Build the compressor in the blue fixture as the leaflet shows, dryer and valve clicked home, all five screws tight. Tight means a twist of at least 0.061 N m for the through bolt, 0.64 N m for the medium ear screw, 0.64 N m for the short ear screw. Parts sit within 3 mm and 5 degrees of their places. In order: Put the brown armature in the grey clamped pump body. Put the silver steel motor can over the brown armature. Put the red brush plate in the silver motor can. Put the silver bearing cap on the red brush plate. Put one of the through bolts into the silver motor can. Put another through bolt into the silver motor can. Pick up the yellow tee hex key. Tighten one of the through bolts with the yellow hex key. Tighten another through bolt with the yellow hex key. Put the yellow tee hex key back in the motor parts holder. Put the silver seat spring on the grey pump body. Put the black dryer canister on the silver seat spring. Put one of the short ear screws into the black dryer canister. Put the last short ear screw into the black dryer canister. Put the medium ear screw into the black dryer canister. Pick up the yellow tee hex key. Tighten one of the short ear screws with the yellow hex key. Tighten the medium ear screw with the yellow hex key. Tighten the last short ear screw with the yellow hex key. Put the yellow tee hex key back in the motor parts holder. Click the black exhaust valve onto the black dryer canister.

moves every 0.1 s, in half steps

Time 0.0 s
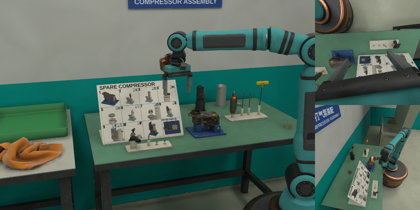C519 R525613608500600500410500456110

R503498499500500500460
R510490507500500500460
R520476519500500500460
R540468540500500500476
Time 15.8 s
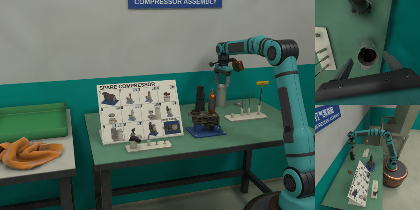C519 R606647764501600500448500585088

R500554500
R501544498
R501526498
hold
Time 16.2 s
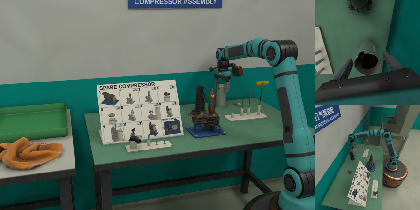C519 R606655764500600500448500585088

hold
hold
hold
R499498497500500500460
R499498497500500500460
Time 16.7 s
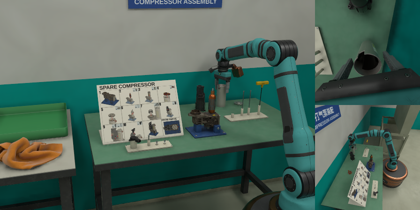C519 R606656764500600500448500585080

R499498497500500500460
R499498497500500500460
R499498497500500500490
R499498497500500500490
R499498497500500500490
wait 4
R501484498
R502470497
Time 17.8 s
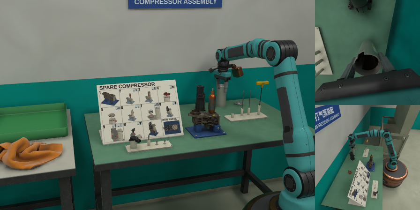C519 R606656764501600500448500585061

R512456488501496503500
R525444475502490501500
R532428449502476501500
R534414424500460500500
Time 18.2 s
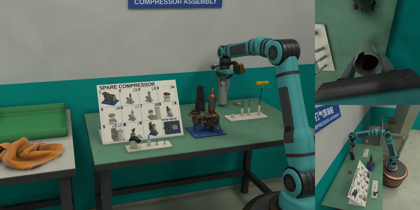C519 R608651762500600500445500584061

R525408403500444500500
R514406392500434500500
R502410387500428500500
R494412385500424500500
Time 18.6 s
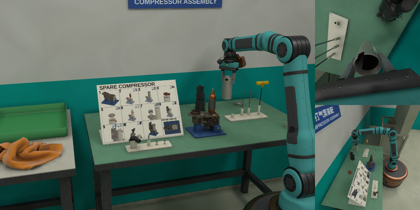C519 R612636746500600500421500561061

R488414383500424500500
R484416383500422500500
R481420383500422500500
R477422385500420500500
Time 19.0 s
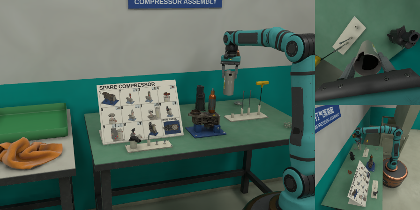C519 R610624729500600500403500524061

R474424385500420500500
R472424385500420502500
R469426383500420502500
R467426383500420502500
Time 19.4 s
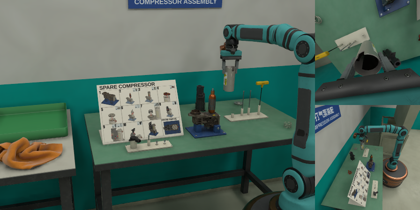C519 R606613711500600500402500481061

R463428383500420500500
R461430386500418500500
R459432387500418500500
R456434386499418502500
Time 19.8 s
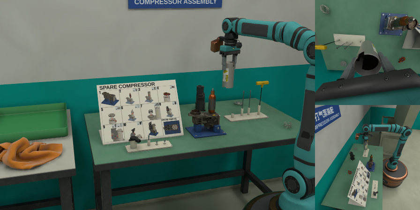C519 R601604696500600501416500446061

R453436387499418502500
R449436387499418501500
R444440389499418501500
R440444391498418501500
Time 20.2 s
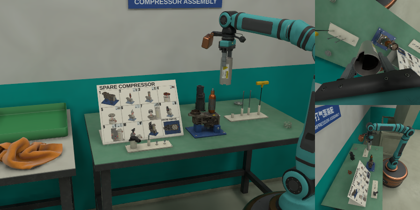C519 R594595679500600500447500415061

R430452395501418502500
R424462402501422502500
R419478424501436502500
R423498447498452500500
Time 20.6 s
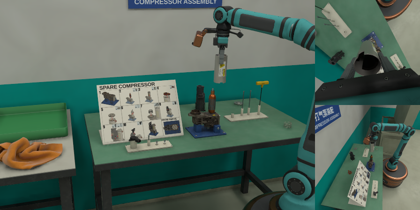C519 R582588662499600501491501400061

R443516473498472500500
R466526487
R486522494
hold
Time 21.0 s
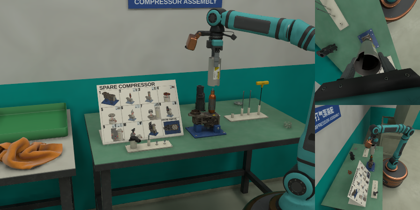C519 R574592658500600500503500400061

hold
R500496500
hold
hold
hold
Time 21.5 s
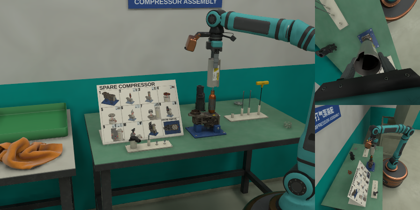C519 R574593658499600500503500400061

R502506498
R502522498
R504542498
R504558498
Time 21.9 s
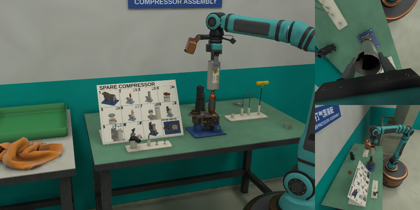C519 R574597658499600500503500400061

R504568498
R502572498
R502574498
R502574500
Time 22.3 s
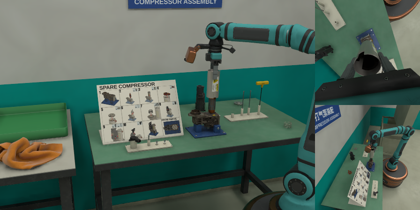C519 R574609658499600500503500400061

R502574498
R502574498
R502574498
R502572498
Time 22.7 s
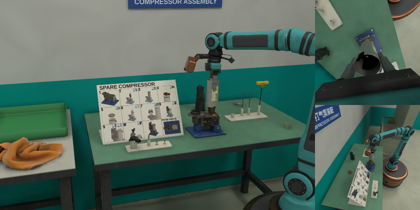C519 R574621658499600500503500400061

R502560498
R502546498
R502532500
R504524498
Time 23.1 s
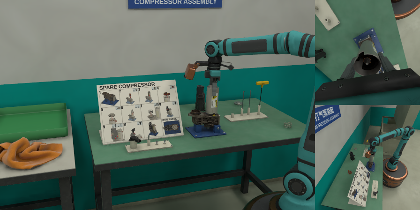C519 R574630658499600500503500400061

hold
R502504498
hold
hold
hold
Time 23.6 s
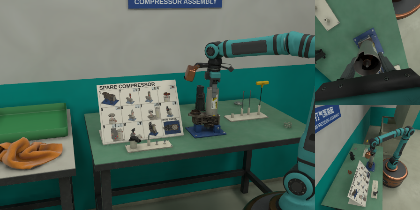C519 R574631658499600500503500400061

R502498498500500500518
hold
hold
hold
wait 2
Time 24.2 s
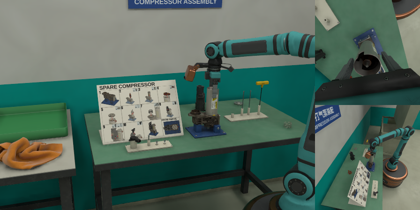C519 R574631658500600500503500400079

R502478500
R502458500
R502434500
R502422500
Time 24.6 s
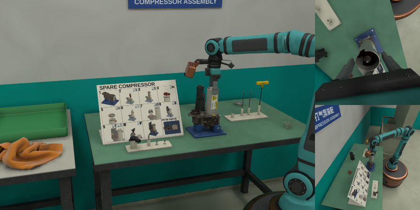C519 R574625658500600500503500400079

R508428510500502500500
R511440526500506500500
R506458556500522498500
R494472584498540496467
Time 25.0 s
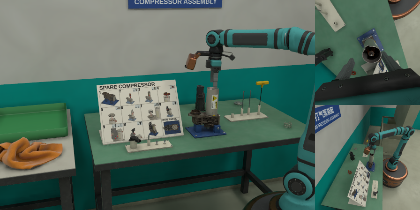C519 R575616663500600500498500400079

R474490604498560494500
R454506611498572494500
R439518607499580492500
R429528601499582494500
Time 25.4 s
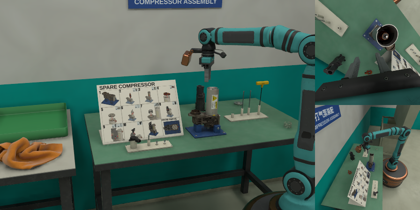C519 R568617680503600498461499408046

R423536595497584492500
R419542590497582495500
R414546586497582495500
R412550582496582495500
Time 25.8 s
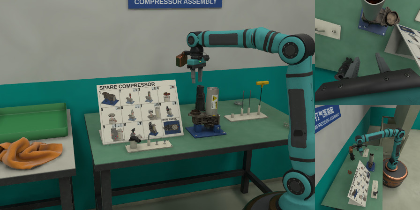C519 R555623694504600494425499433046

R410556576496582496500
R407560574495580496500
R404566569494580498500
R403568565494578499500
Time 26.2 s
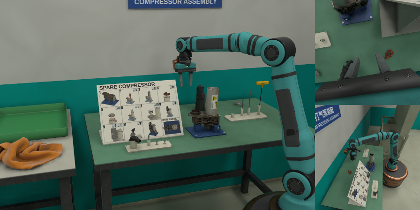C519 R541633705503599490404500471046

R402576558494576500500
R402580554494574500500
R401588546494572501500
R401594539494568502500
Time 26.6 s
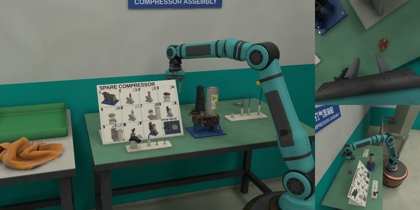C519 R525646714499599486401500510046

R403604526494560502500
R409610514496552502500
R422610499496540503500
R439602487498528501500
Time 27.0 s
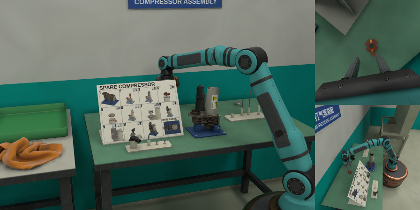C519 R511663716494599484407500537046

R459584484
R475562484
R489538489501502502500
hold
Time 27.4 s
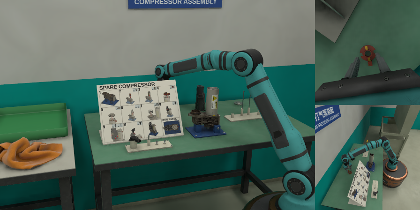C519 R507672714493598484409501541046

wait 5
R503496501
hold
hold
R502510499
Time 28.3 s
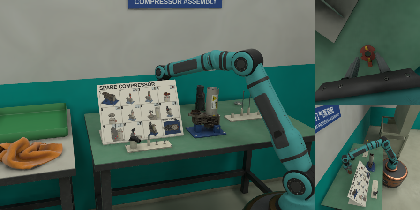C519 R507673714493598484409500541046

R499522496500498500500
R498532494
R498532494
R500522496
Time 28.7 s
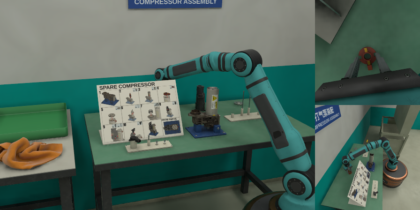C519 R506678713493598484409500540046

hold
R501504497
hold
hold
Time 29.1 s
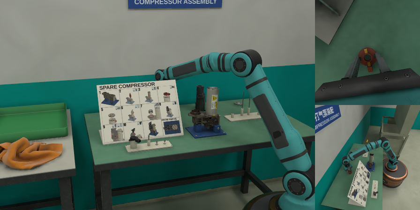C519 R506679713493598484409500540046

hold
R502496499500500500460
R502496499500500500460
R502496499500500500464
hold
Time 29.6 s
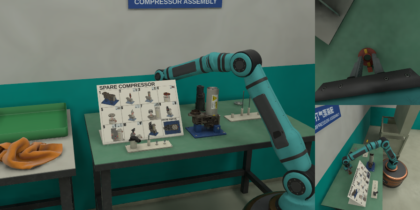C519 R506679713493598484409500540027

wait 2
R502482499
R504470500
R511456506
R524446512500502500500
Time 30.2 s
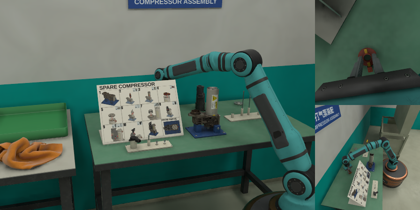C519 R507677713493599484409500540027

R544428515500506500500
R565410513500512500500
R582398501500518500500
R592394487500522500500
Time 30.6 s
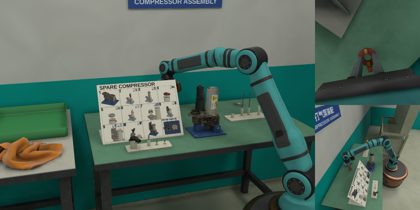C519 R514665715492598484411500545027

R598394474500526500500
R600396462500528500500
R600398454500530500500
R602402448500530500500
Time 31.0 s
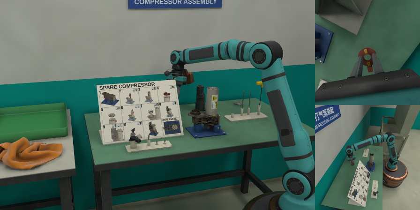C519 R529649711490598486418500557027

R601406443500532500500
R600408437499532498500
R599412432499532498500
R599414428499534498500
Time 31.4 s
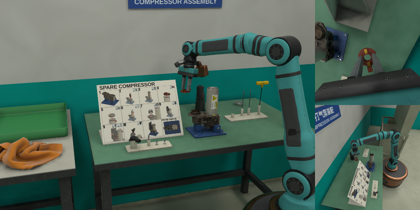C519 R544636702487598488429500571027

R595416424500534500500
R595420419500534500500
R592422413500534500500
R591426409498534499500
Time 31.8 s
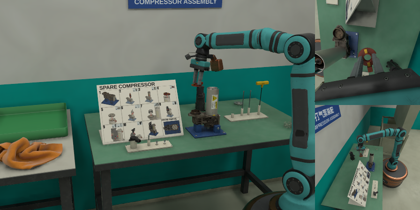C519 R558623690485598491443499582027

R588430403498536499500
R584436398499536497500
R574448391501536498500
R560462385500532500500
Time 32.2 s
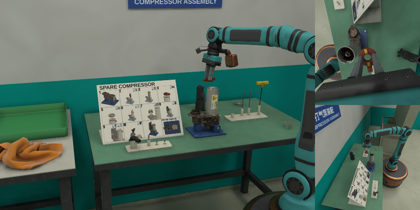C519 R571613675484599493460500592027

R535482395500524500500
R512502411500516500500
R499520442498510499500
R495530466
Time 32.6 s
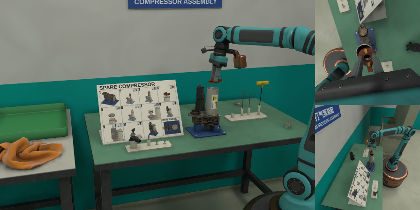C519 R575612661484599496471499596027

R499522485
R500514494
hold
hold
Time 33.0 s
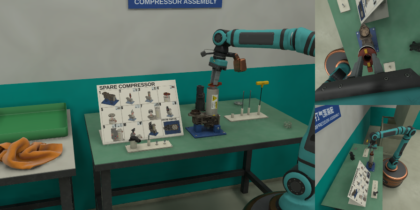C519 R575616659484599495472500596027

hold
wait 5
R501508498
R501520496
R501526496
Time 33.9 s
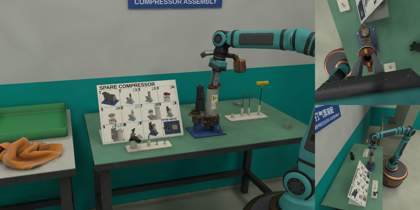C519 R575618659484599495472500596027

R501526496
R501518498
hold
hold
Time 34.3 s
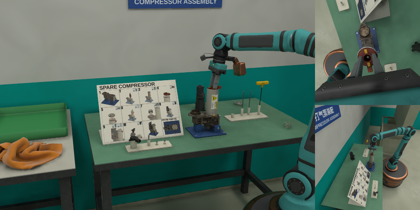C519 R574621658484599495472500596027

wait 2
R503504499
R501512498
R501518498
R501520498
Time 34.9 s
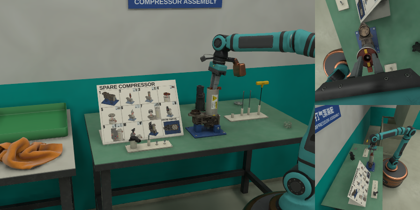C519 R574622658484599495472500596027

R503514499
hold
hold
hold
hold
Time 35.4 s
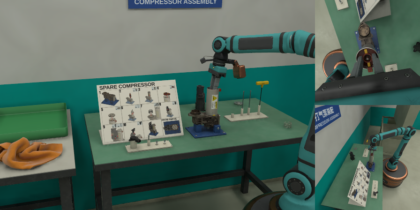C519 R574624658484599495472500596027

R501498498500500500515
R501498498500500500504
hold
hold
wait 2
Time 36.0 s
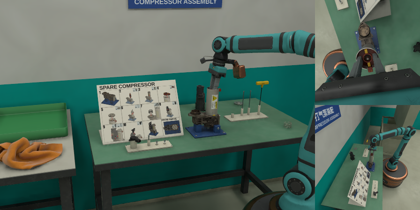C519 R574624658484599495472500596031

R504480499
R508462503
R513446511
R520442523
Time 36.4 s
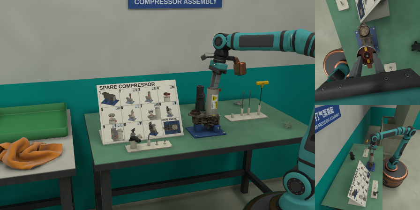C519 R575619659484599495472500596031

R533454553501500498500
R548472582501500496540
R562496610502500494540
R571514623502500494540
